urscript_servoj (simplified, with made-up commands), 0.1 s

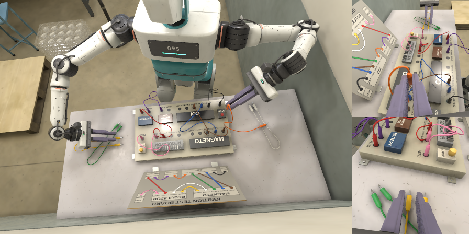R joints 76 55 -99 59 -41 85 65, 460 -307 47, -22 69 -69, 95 30 0, 22. L joints 119 115 -96 139 -56 70 -31, 309 255 275, 39 -66 -65, -86 -52 1, 9. Torso joints 337. Base. Camera 666 150 1017, -34 -14 -93, -16 98 -9
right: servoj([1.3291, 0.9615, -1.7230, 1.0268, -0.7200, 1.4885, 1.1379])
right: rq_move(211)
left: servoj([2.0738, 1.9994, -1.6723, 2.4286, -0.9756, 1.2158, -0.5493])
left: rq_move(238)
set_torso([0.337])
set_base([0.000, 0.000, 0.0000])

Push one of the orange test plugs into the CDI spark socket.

right: servoj([1.3285, 0.9621, -1.7227, 1.0268, -0.7189, 1.4888, 1.1367])
left: servoj([1.9622, 1.7240, -1.8709, 2.4232, -1.0408, 0.9619, -0.6767])
left: rq_move(255)
set_base([0.000, 0.000, 0.0002])
